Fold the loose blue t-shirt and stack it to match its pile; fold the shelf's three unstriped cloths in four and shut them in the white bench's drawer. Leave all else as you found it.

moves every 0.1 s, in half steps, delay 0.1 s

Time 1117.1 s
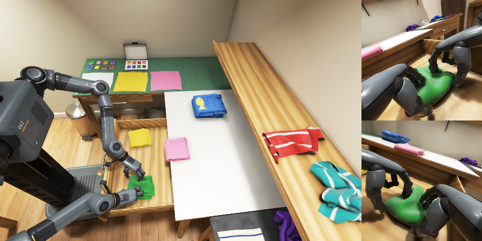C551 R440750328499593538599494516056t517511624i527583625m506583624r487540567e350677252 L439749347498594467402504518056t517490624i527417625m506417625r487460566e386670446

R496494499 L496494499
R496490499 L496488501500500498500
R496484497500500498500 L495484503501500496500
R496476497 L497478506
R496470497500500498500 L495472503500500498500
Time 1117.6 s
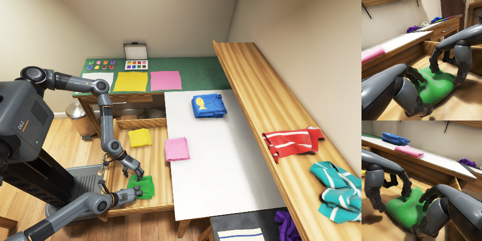C551 R439747327500593538598494516056t517511624i527583625m506583624r487540567e349674251 L438746348500594467402506518056t517490624i527417625m506417625r487460566e386668448

R499468496501500496500 L497470506500500498500e507478511
R499468494501500496500 L497470508501500496500e507476511
R499468496501500496500 L499470508501500494500
R503466496501500492500e495478489 L499468508501502494500
R505466497501500492500e493482491 L502466512501500492500
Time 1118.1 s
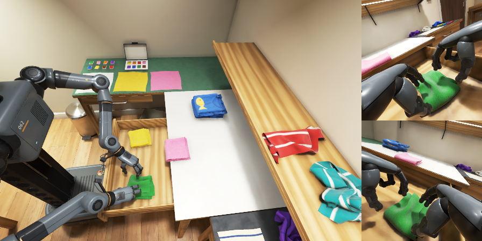C551 R439738326504592538598489516056t517511624i527583625m506583624r487540567e347669248 L437737350504595468402510518056t517490624i527417625m506417625r487460566e386663452

R507464497501498492500 L506464515501500490500
R511462495501500490500 L508462517501500490500
R513460494501500490500 L511462520501500492500
R515458496501500490500 L513460522501500492500
R515460496501500492500 L511460520501500492500
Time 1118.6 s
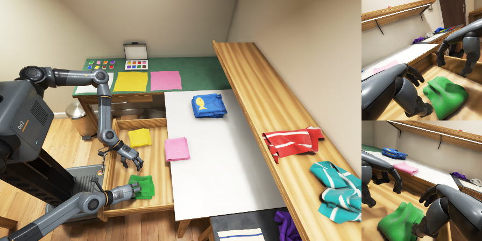C551 R442727325512591539597480516056t517511624i527583625m506583624r487540567e345666246 L440727355513594469403519518056t517490624i527417625m506417625r487460566e385658458

R510476497501500496500 L508474513501500494500e500480512
R504490501500500498500 L503492505
R500498500
hold
hold
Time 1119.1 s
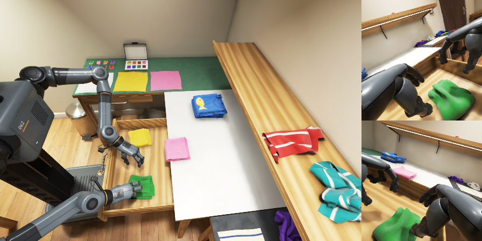C551 R444723324514591540596478516056t517511624i527583625m506583624r487540567e346664246 L441723357515594469404521518056t517490624i527417625m506417625r487460566e385656459

hold
R501496494500498500500 L505500497502508500500t500495500i500505500m500504500
R501490490502496500500 L509500493506516501500t500491499m500505499r500500499
R504486486504494501500 L511500492506518501500t500499500i500502500m500502500r500500501
R504484484504494501500 L511500492506520501500t500496500i500503500m500503500r500501500
R505482482504494499500 L511500492508524501500t500501500i500501500m500501500r500500501
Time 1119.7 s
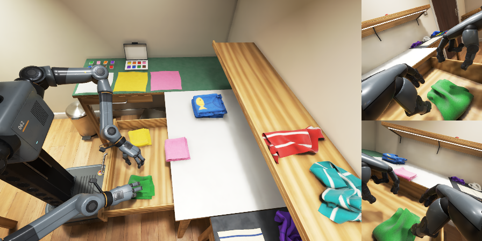C551 R444721322513590542596478519056t517511624i527583625m506583624r487540567e347658244 L443724355511595471407520529047t517485623i526421625m506421624r487460566e387652457

R503480482504494499500 L514502490510526501500m500501500
R503480482504492501500 L514504488510528501500t500501500
R505482480504492501500 L516504486510528501500i500499500
R505482479504492501500 L516506486510530501500
R505482479504492501500 L516506484510532501500
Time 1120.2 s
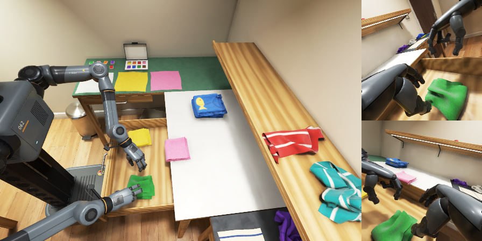C551 R445716317510588546594476524056t517511624i527583625m506583624r487540567e349645243 L446725352503598479417515554046t517485623i526422625m506422624r487460567e392643450

R505482480506490501500 L516506484512532502500
R505482480506490501500 L517508482512532502500
R507482477504492501500 L519512480510532499500
R507484477504494501500 L519516478510532497500
R510484475504494501500 L520522477511532495500
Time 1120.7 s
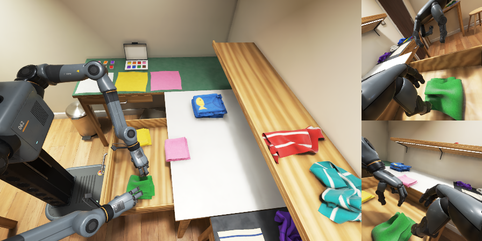C551 R447711311506586551592476531056t517511624i527583625m506583624r487540567e353632244 L451728347497599489439507579047t517485623i526421625m506422624r487460567e396630430

R509484477504492503500 L520528477509530495500
R509486479504492503500 L517530478508530497500e498524431
R506490485504492501500 L513530482508530497500
R503496490502494500500 L506530489507524497500
R501498496502496502500 L501528494505518497500e499538480
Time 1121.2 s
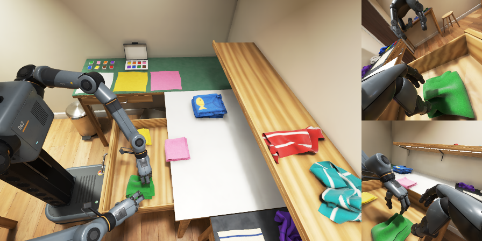C551 R449707306501584554590475536056t517511624i527583625m506583624r487540567e356630245 L455736342499600498464501593047t517485623i526421625m506422624r487460567e396636412

L500526498e498536498
L500526502e502534502
L500524502500500500500e498526502
L500520500e498524500
L500518498e498526502
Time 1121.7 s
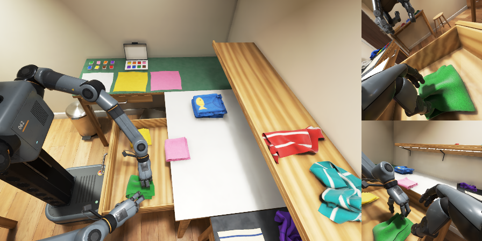C551 R449707305500584554590476537056t517511624i527583625m506583624r487540567e356630245 L455744341500600500470500595047t517485623i526421625m506422624r487460567e396644411

L500516500e498522502
L500508502e500510500
Le500500502
L500500500
hold
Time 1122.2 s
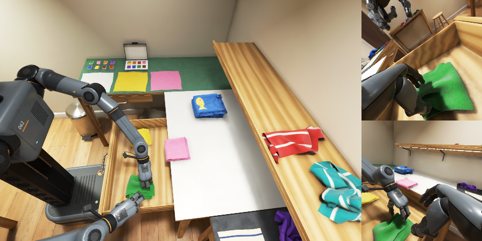C551 R449707305500584554590476537056t517511624i527583625m506583624r487540567e356630245 L455746341500600500470500595047t517485623i526421625m506422624r487460567e395647412

hold
L500504500
L500510500
L498512500
L498510500e497514504
L500510500e497518504
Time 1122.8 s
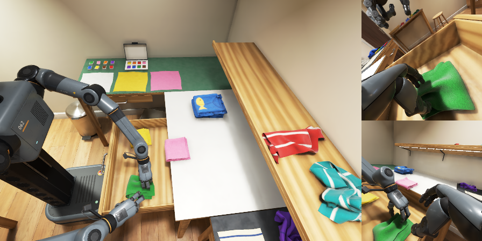C551 R449707305500584554590476537056t517511624i527583625m506583624r487540567e356630245 L455748341500600500470500595047t517485623i526421625m506422624r487460567e395650412

L500512500e496518501
L500512500e496516499
L500512500e496516497
L500510500e496514499
L498510502e498512502
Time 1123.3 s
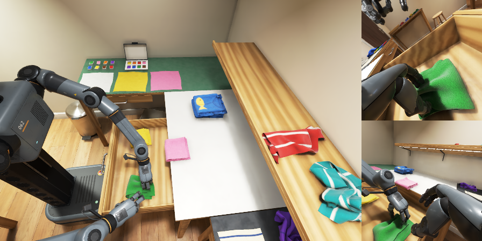C551 R449707305500584554590476537056t517511624i527583625m506583624r487540567e356630245 L455751341500600500470500595047t517485623i526421625m506422624r487460567e394654411

L500512502e496516499
L500512500e497518495
L500512500m500499500e494518499
L500498500e502498498
hold
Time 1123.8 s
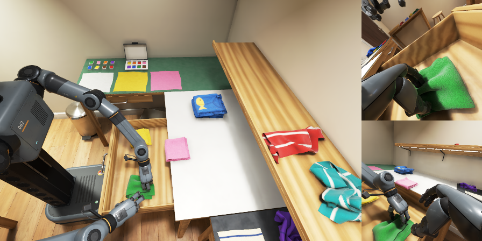C551 R449707305500584554590476537056t517511624i527583625m506583624r487540567e356630245 L455753341500600500470500595046t517485623i526421624m506422624r487460567e393657411

hold
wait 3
Lm500499501
L500502500
L500504500504500501500
L500504500506500501500
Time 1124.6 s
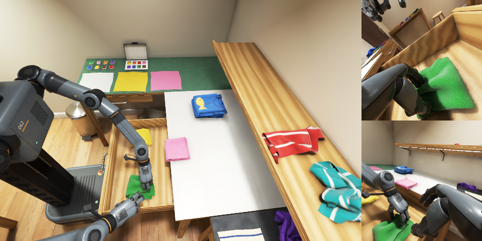C551 R449707305500584554590476537056t517511624i527583625m506583624r487540567e356630245 L456753341500600500470500595047t517485623i526421625m506422625r487460567e393656411

L500504500508500503500i500501500
L502504500510500503500
L500504498510500501500
L500504500508498501500
hold
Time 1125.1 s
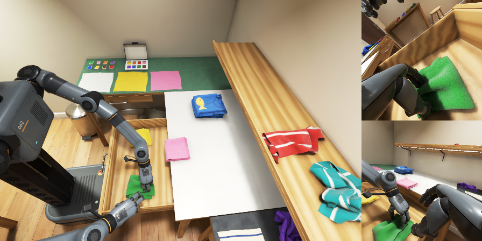C551 R449707305500584554590476537056t517511624i527583625m506583624r487540567e356630245 L456753341498600507470493595047t517485623i526422624m506422625r487460567e392656406

Li500500501
L500504502m500498500
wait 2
Lt500503501i500498500m500496501
L502504502t500509500i501491499m500489500
L502502500t500517500i502483499m500482500
L500502498t500521498i502476498m500475498
